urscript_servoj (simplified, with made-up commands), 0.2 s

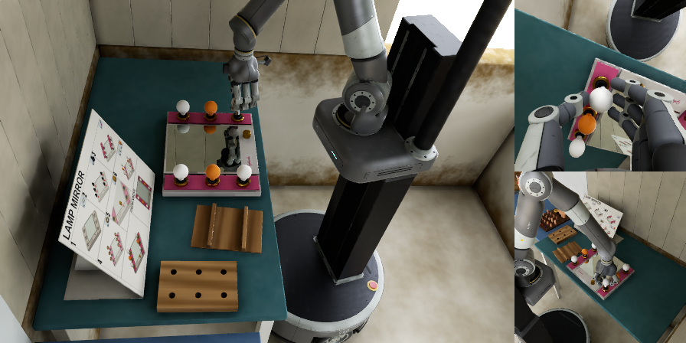R joints 40 20 -11 129 -2 36 -161, 318 -311 955, 0 0 -100, -9 100 0, 39, tips 0 -31 176, 30 25 177, 0 31 178, -30 26 178. Torso joints 812. Base. Camera 745 837 1923, -29 -62 -73, -94 31 11
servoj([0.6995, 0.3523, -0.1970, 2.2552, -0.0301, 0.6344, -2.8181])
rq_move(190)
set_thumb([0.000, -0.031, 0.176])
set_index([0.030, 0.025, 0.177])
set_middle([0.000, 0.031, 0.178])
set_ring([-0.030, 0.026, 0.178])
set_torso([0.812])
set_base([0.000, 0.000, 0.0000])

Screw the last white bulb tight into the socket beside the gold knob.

rq_move(215)
set_thumb([0.000, -0.021, 0.173])
set_index([0.030, 0.023, 0.176])
set_middle([0.000, 0.021, 0.176])
set_ring([-0.030, 0.023, 0.177])
set_base([0.000, 0.000, -0.0002])
